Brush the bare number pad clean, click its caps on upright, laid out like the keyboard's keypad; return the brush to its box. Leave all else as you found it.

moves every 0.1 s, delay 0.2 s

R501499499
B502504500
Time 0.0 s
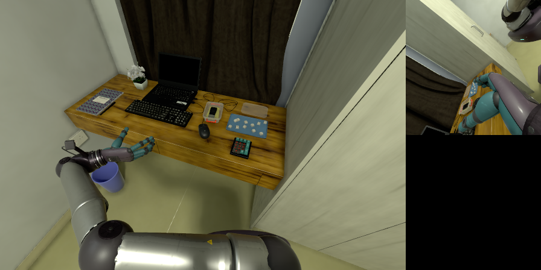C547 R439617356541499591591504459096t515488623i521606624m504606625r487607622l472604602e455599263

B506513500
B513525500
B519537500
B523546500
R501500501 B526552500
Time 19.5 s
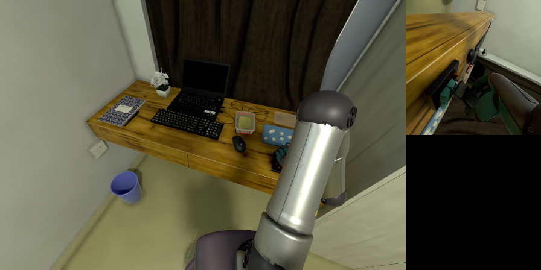C547 R596653360533529590406501534036t515522624i521572625m504572626r487568622l472568610e565558317

R504502510
R505499514
R507499519
R508500522
R507499519
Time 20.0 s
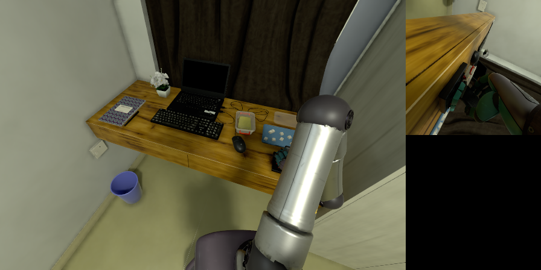C547 R598657362533529590406500534036t515522624i521572625m504572626r488568622l472568610e568562320

R506497515
R504487509
R502478505
R501480501
Rt504538486
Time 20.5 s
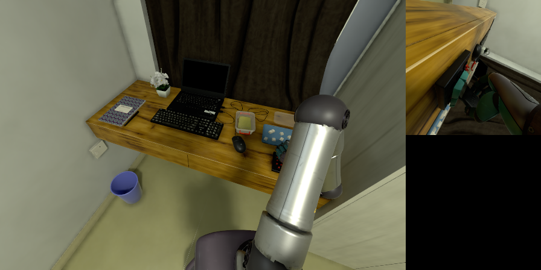C547 R600656370533529590406500534036t515521624i521572625m504572626r488568622l472568610e567562320

hold
hold
R491501477
R484504457
R485513460t501539485r500497499
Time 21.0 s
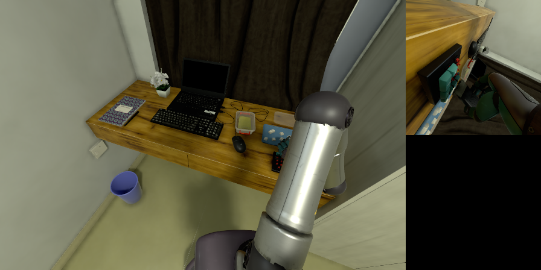C547 R601651370533529590406500534036t517521624i521572625m504572625r488567622l472568610e565558317

R492519480e510516511
R499518498
R503509506
R504502510
R506500514
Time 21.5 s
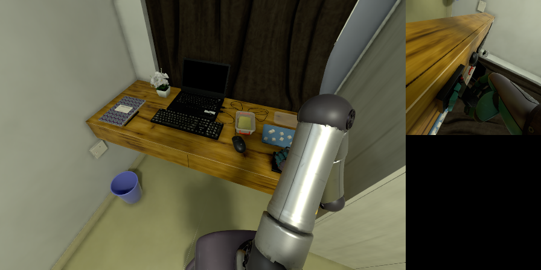C547 R596657359533529590406500534035t516521624i521572625m504572625r487567622l472568610e568561319

R507500519
R508500522
R507499520
R506497516
R504487509
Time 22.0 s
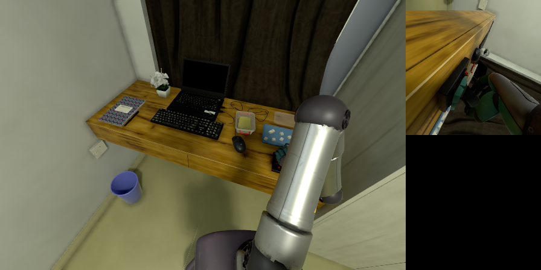C547 R599658366533529590406500534036t515521624i521572625m504572626r487567622l472568610e567562320

R501478501
R492482478
R485495458
R486510462
R493519480
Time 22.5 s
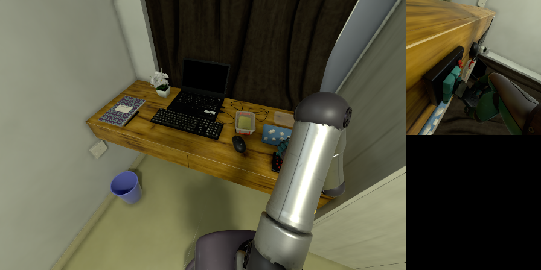C547 R600652368533529590406501534036t516521624i521572625m504572626r487567622l472568610e565559318

R499517498
R502509506
R504502511
R505500515
R507500519
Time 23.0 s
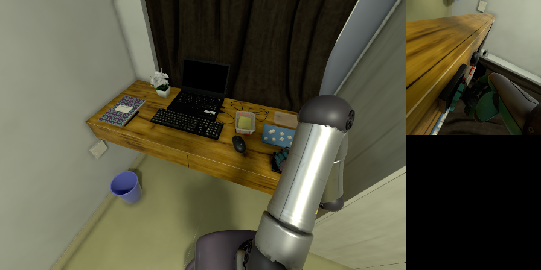C547 R597658360533529590406500534036t515521624i521572625m504572626r487568622l472568610e568562319

R508500520
R508499519
R506497516
R504487509
R501478501
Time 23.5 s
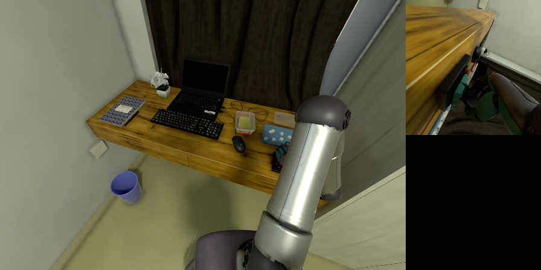C547 R600658368533529590406500534036t515521624i521572625m504572626r487568622l472568610e568563320

R493482478
R485495458
R487510461
R493519480
R499517498
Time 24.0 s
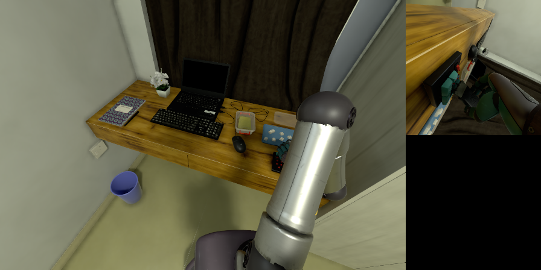C547 R598652364533529590406501534036t515521624i521572625m504572626r487567622l472568610e566558316

R502509506
R504502511
R505498513
R504488510
R501478501
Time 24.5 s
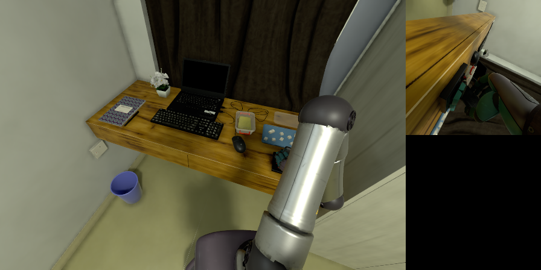C547 R597658361533529590406500534036t515521624i521572625m504572626r487568622l472568610e569562319

R497481490
R494494483
R495510486
R498519493e509517513
R500517501
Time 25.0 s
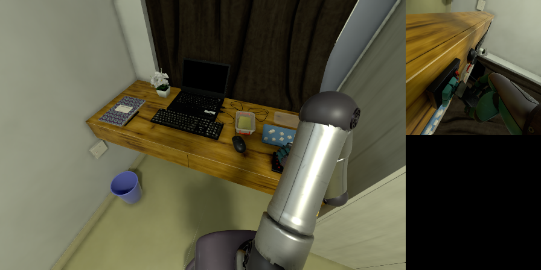C547 R597652361533529590406500534036t515521624i521572625m504572626r487567622l472568610e566557316

R502509506
R504502511i500478494m500486494
R505498513
R504488510
R500478501
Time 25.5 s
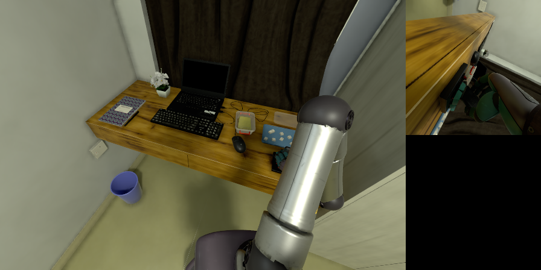C547 R598658361533529590406500534036t515521624i521572625m504572626r487568622l472568610e568562320

R496481490
R494493483
R495510486
R498519494
R500517501
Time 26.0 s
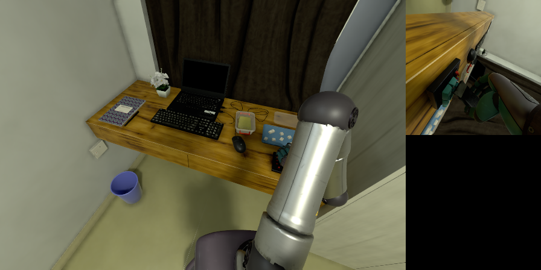C547 R597652361533529590406501534036t516521624i521572625m504572625r487568622l472568610e566557316

R503509506
R504502511
R505498514
R505487512
R505475511
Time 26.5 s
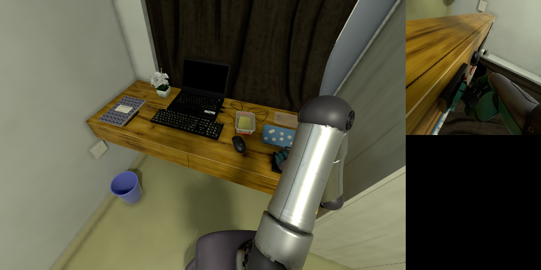C547 R597658361533529590406500534036t515522624i521572625m504572625r487568622l472568610e569562319

R508468525
R511469541
R510473541
R506477529
R502483514
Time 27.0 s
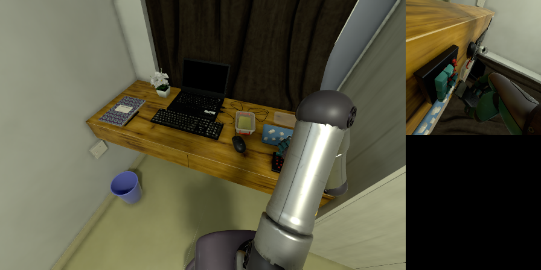C547 R601648371533529590406500534036t516521624i521572625m504572625r487568622l472568610e563556316

R501490506
R500495502
hold
hold
hold
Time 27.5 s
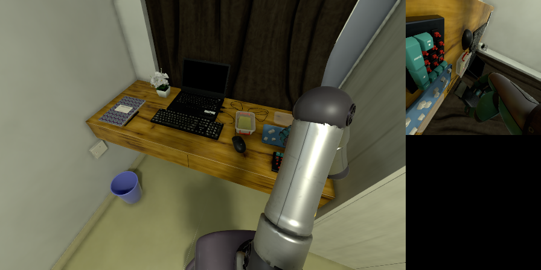C547 R602642380533529590406500534036t516521624i521572625m504572625r487568622l472568610e560553314

hold
R497502494
R494505488
R489509481
R486512476
R483514472
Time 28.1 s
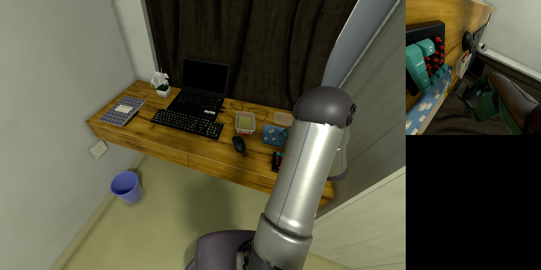C547 R601643377533529590406500534036t516521624i521572625m504572625r487568622l472568610e560553314

R483515472
R486516476
R490518482
R494524489
R497527495
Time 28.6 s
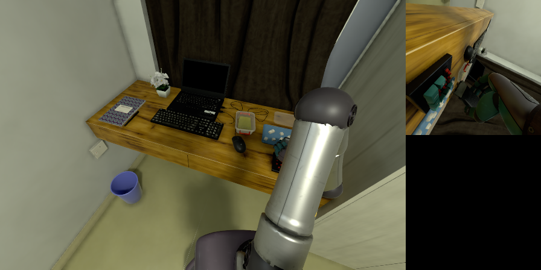C547 R594650366533529590406501534036t516521624i521572625m504572625r487568622l472568610e562554314

R501521502
R504510508
R505502513
R506500516
R506499517
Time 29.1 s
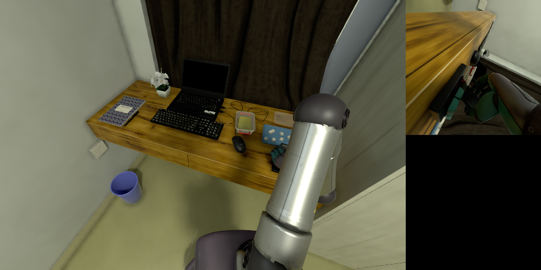C547 R594658366533529590406500534036t515522624i521572625m504572625r487568622l472568610e566561320

R506497515500500500500t503538486r500495499
R504487509e492494497
R502478501r500499500
R503482482r500503501
R504494465
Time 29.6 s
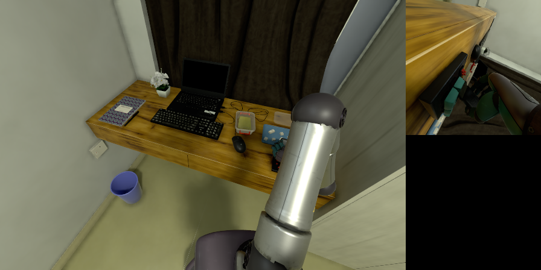C547 R596656372533529590406500534036t514522624i522572625m504573625r487562620l472568610e565561320

R504510468
R502519484
R502518500
R503509509t505537486r500502501
R505502513
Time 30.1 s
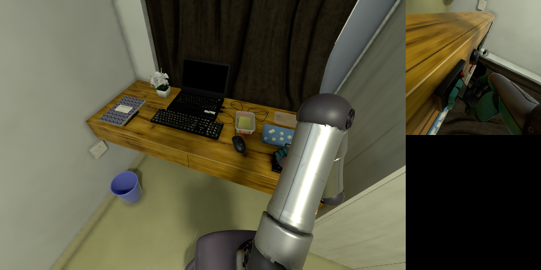C547 R598657363533529590406500534036t514522624i522572625m504573625r488562620l472568610e567560318

R506499516
R506499516
R505497515
R503486510
R502475508
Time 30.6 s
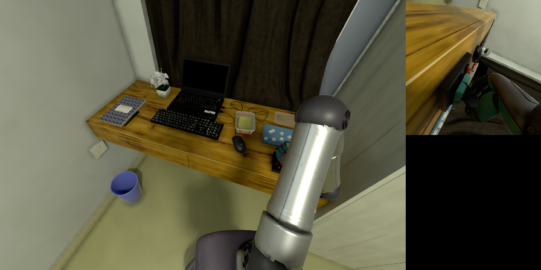C547 R600658369533530590406500534036t515522624i522572625m504573625r488564621l472568610e568563320

R503469511
R504470517
R504474519
R502478517
R501484511
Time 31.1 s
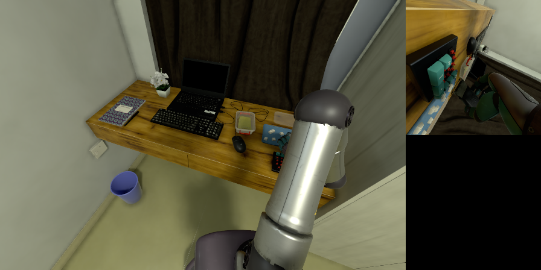C547 R602647376533529590406500534036t515522624i522572625m504573625r488564621l472568610e563557316

R501489507
hold
hold
hold
hold
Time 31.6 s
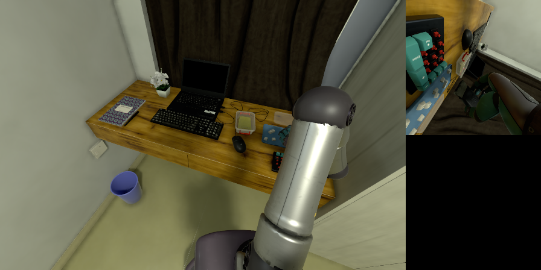C547 R602642380533529590406500534036t515522624i522572625m504573625r488564621l472568610e560553314

hold
R497502495
R494505490
R489509483
R486511478
R484513476
R484514476500499500500
R486515479
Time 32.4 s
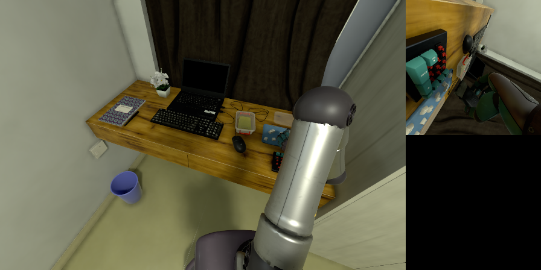C547 R599645375533529590406500534036t515522624i522572625m504573625r488564621l472568610e560553314

R490517484
R495523490
R498528496
R501522502
R502511507
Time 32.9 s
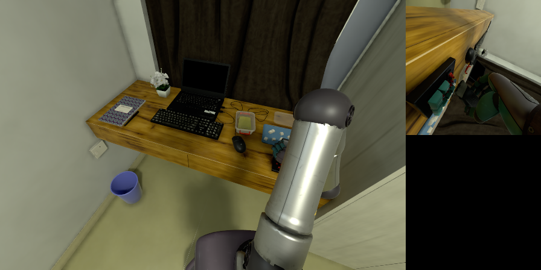C547 R593653367532529590406500534036t515522624i522572625m504573625r488564621l472568610e563557317

R504502510
R505500513
R506500514
R505497513
R503486509
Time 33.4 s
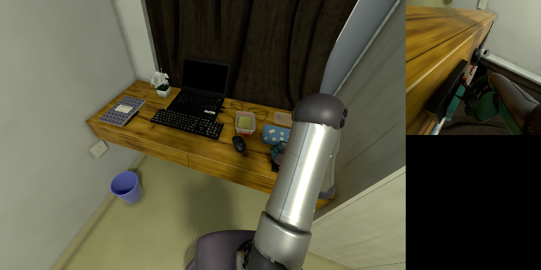C547 R595658370532529590406500534036t515522624i522572625m504573625r488564621l472568610e565561320

R501478502t505537486
R495481487
R491494475e497493495
R492510477
R496520488
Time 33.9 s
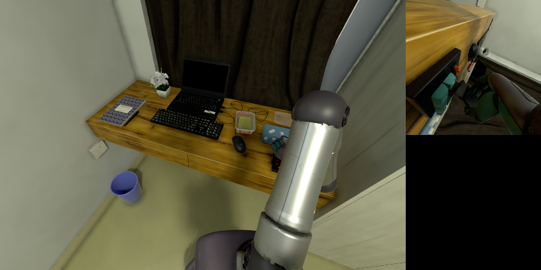C547 R595653372532529590406500533036t516522624i522573626m504572625r488564621l472568610e563557317

R501517500
R503509506
R504502511
R505500513
R505500515
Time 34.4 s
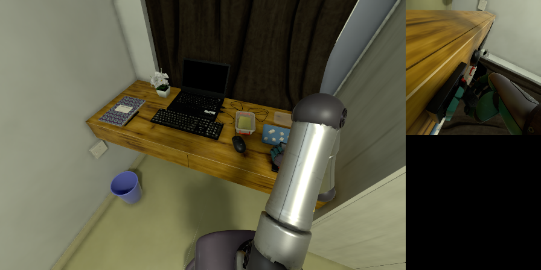C547 R594658368532529590406500533036t516522624i522573625m504572625r488564621l472568610e565562320

R505497513
R503487509
R501478502
R496481487
R491494475
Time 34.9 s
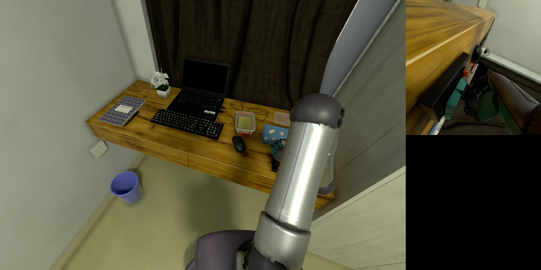C547 R596657373532530590406500533036t516522624i522573626m504572625r488564621l472568610e564561321

R492511477
R496520488
R500517500t502537486
R502509506
R504502510
